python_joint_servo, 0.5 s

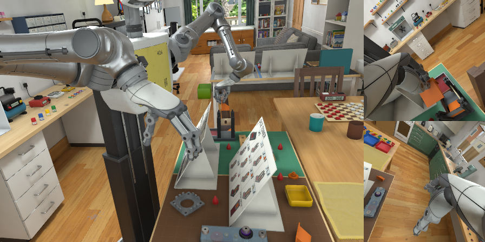R joints 65 110 -58 117 -85 55 -154, 495 -402 490, 0 0 -100, 100 8 0, 104, tips 9 -10 133, 25 112 135, 6 113 135, -11 113 131. L joints 55 113 -98 137 110 -73 -137, 171 500 237, -6 -2 -100, 92 37 -7, 0, tips 17 -42 134, 26 -58 135, 7 -57 135, -11 -46 61. Torso joints 864. Base. Camera 817 -799 769, -54 74 -40, 83 55 -8
right.servo_j([1.139, 1.921, -1.009, 2.044, -1.487, 0.954, -2.688])
right.gripper.move(0.104)
right.move_thumb(0.009, -0.010, 0.133)
right.move_index(0.025, 0.112, 0.135)
right.move_middle(0.006, 0.113, 0.135)
right.move_ring(-0.011, 0.113, 0.131)
left.servo_j([0.954, 1.976, -1.714, 2.390, 1.924, -1.268, -2.395])
left.gripper.move(0.000)
left.move_thumb(0.017, -0.042, 0.134)
left.move_index(0.026, -0.058, 0.135)
left.move_middle(0.007, -0.057, 0.135)
left.move_ring(-0.011, -0.046, 0.061)
torso.move(0.864)
base.move(0.000, 0.000, 0.000)

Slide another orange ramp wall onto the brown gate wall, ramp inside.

right.servo_j([1.138, 1.922, -1.009, 2.045, -1.487, 0.953, -2.689])
right.move_middle(0.007, 0.113, 0.135)
left.servo_j([0.882, 1.970, -1.762, 2.395, 1.849, -1.187, -2.411])
left.move_thumb(0.018, -0.057, 0.129)
left.move_index(0.023, -0.050, 0.132)
left.move_middle(0.006, -0.050, 0.131)
